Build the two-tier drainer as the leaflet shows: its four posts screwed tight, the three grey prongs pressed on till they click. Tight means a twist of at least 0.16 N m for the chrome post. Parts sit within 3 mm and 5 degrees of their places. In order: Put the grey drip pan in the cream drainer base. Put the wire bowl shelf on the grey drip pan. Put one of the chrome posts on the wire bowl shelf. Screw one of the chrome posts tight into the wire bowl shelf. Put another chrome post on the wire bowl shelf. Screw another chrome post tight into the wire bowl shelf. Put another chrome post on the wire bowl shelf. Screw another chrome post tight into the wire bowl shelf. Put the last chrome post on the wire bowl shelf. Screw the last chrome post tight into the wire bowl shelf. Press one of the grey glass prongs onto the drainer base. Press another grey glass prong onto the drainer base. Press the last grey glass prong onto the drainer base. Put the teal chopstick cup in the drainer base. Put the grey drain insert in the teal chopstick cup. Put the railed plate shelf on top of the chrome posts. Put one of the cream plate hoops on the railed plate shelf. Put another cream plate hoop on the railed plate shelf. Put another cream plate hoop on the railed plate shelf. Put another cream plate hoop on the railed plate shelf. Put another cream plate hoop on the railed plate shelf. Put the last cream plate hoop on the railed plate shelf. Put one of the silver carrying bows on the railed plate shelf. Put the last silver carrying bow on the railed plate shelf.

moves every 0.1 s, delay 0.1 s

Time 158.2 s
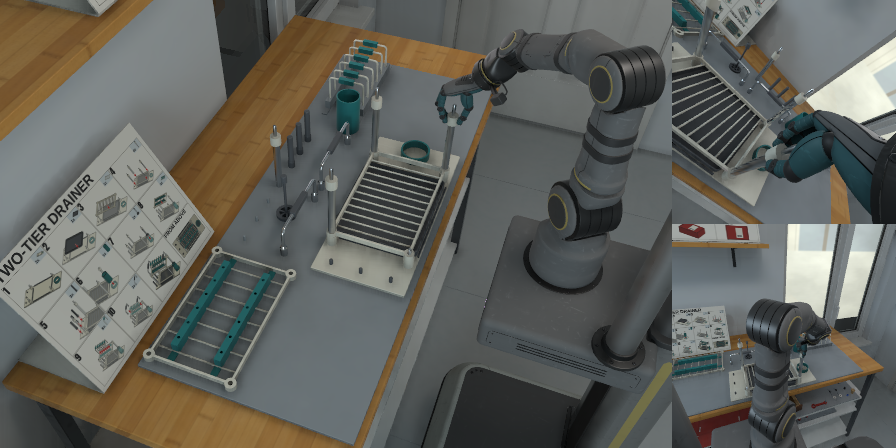C548 R561737540500600500410500544016t514523604i521552606m505552605e607657463

R501500501500551500500
R501500501501550501500
R501499501501549501500t502517494i497488495m499488495e476504474
R501499501501549501500
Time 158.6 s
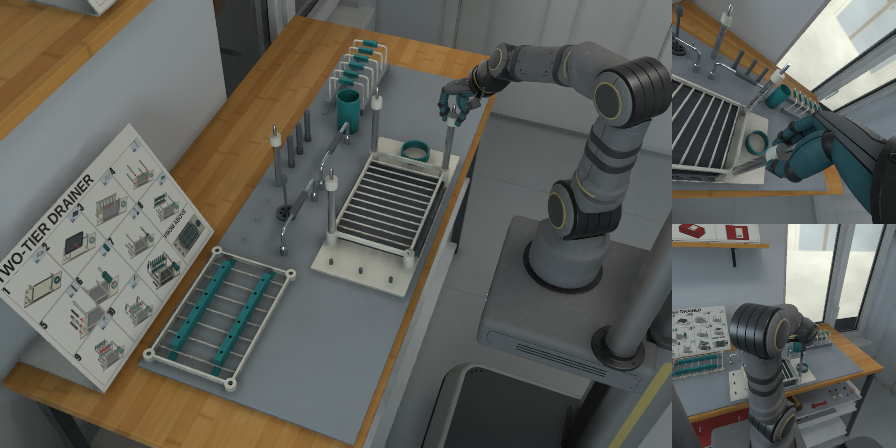C548 R561737540500600499442501582016t513524604i521552606m506554606e607657455

R501499501501554500500
R501499500501560499500e442516478
R501499501501567499500
R501500501501571499500e425530491
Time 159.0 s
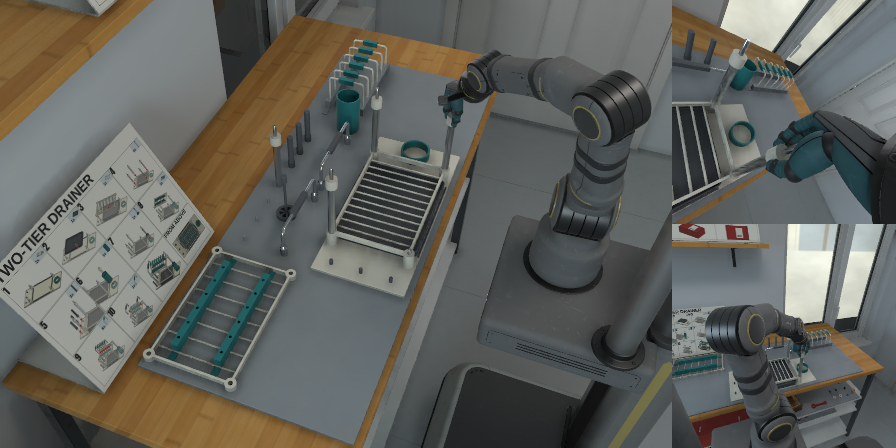C548 R561737540499600499484501599017t513524604i520552605m505553606e596660448

R501500500500574499500
R501500500500573499500t501513496i499491497m500492497
R501501500499565499500t500505499i500497499m500498499
R501501500499553499500t501500500i500501500m500501500
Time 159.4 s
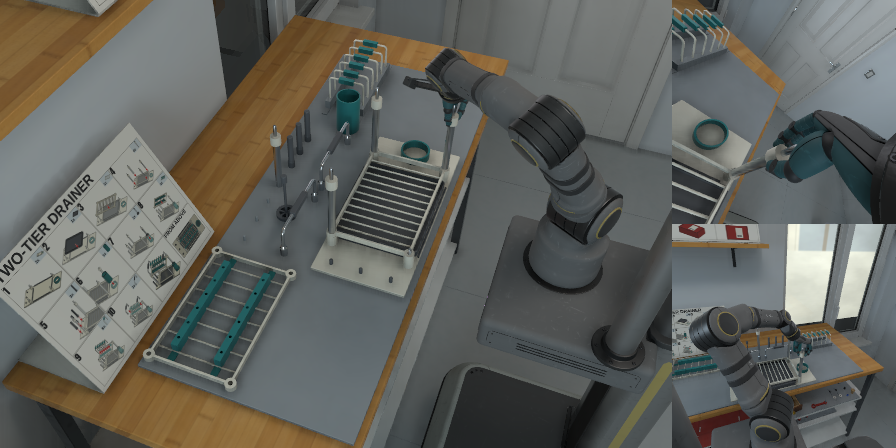C548 R561737540499600500561500579017t513523604i520552605m505553606e574669446

R501501499499536500500t500499500i499502500m500502500
R501501499500518500500t501499500i499503500m500502500
R500500500500496500500t500498500i500503500m500502500
R500500500500477500500t500495500i500507500m500506500
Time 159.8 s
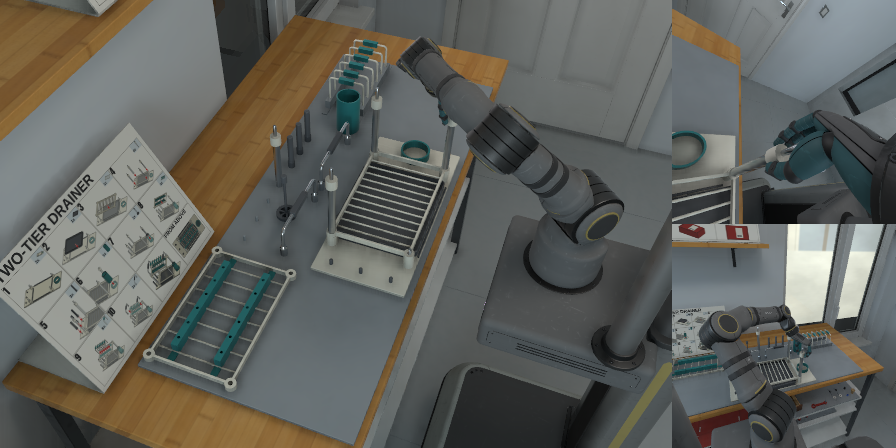C548 R561737540500600500590500543021t513521605i520554605m505555606e562676452

R500499501500458500500
R500499500500443500500t500498500i500504500
R500499500500433500500
R500500500500429500500t500501500
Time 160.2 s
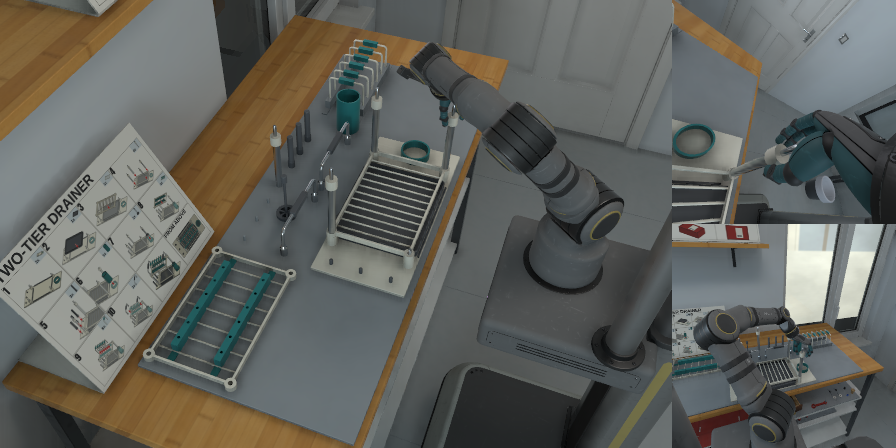C548 R561737540500600500577500564031t513517605i520561605m505560606e570671448

R500502500500429500500
R500504500500431499500
R500505500501437499500
R500505500501444499500
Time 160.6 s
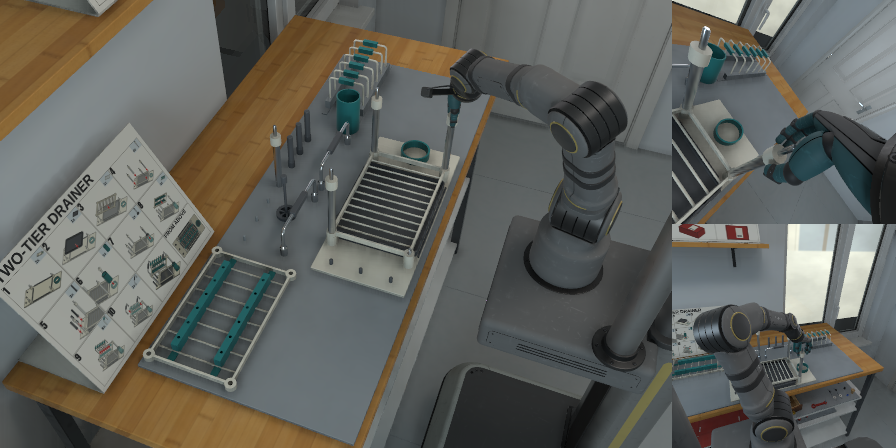C548 R561736540499600500507500600031t513518605i520561605m505561606e592661447

R500504501501449499500
R501502501500452499500
R501502502500450500500
R501500502500445500500
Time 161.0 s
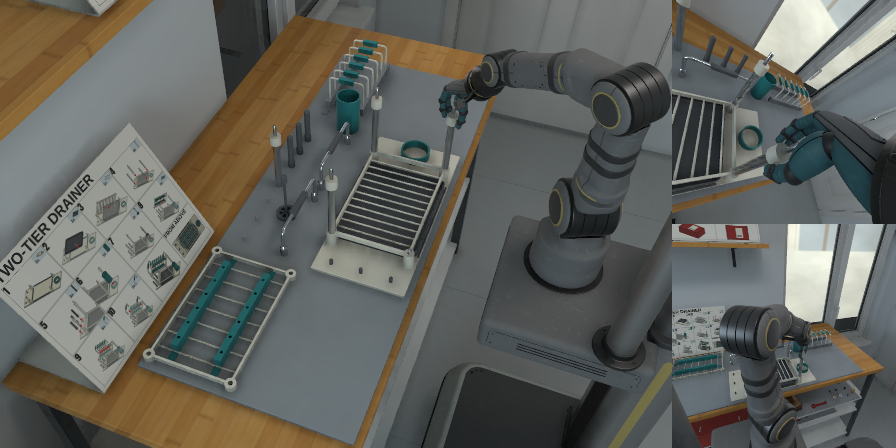C548 R561737539500600500452500588031t513518605i520561605m505561606e606657454

R500500502501438501500
R499499502501432501500
R499499502501428502500
R499498502501426502500
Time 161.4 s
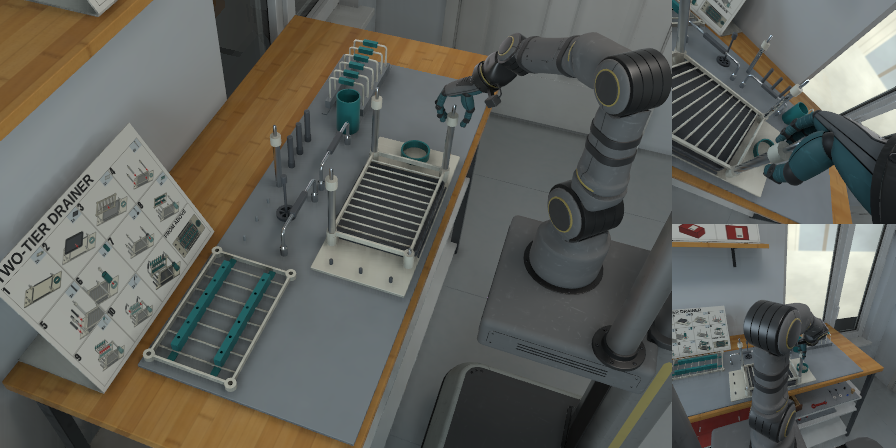C548 R561737539501600499411502545031t513518605i520561605m505561606e608657464

R499499502501425502500e482514558
R500499501500425501500
R500500501500425501500
R501500501499425500500
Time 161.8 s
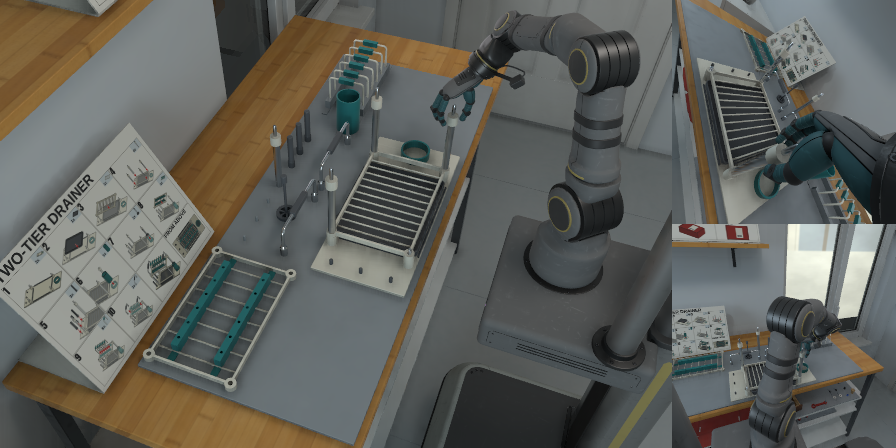C548 R561737540500600501405501470031t513518605i520561605m505561606e602660480

R501500501499426500500
R500500500499428500500t500503500i500497500m500496499
R500500500499436500500t500505500i500495500m500494499
R499500500500447500500t500505500i500495500m500494500
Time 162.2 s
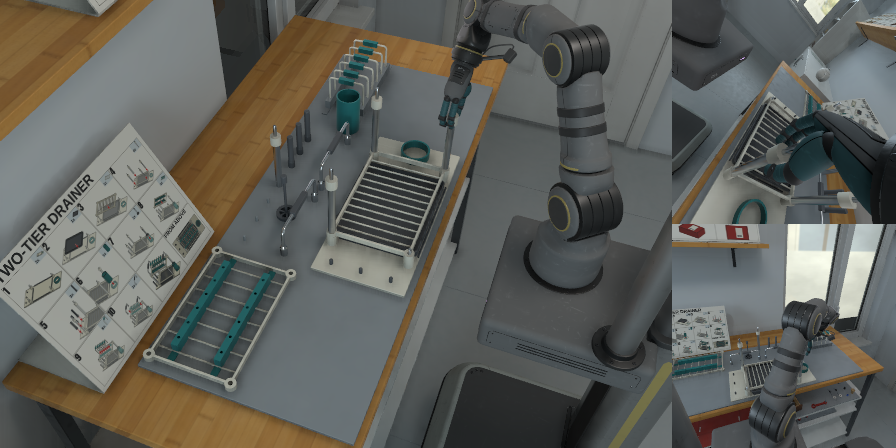C548 R561737540500600501445500416031t513518605i520561605m505561606e596667494

R500500500500465500500t500505500i500495500m500495500
R500500501500480500500t500504500i500495500m500495500
R500500500t500499500i500495500m500500499
Rt500502499i500499499m500499499
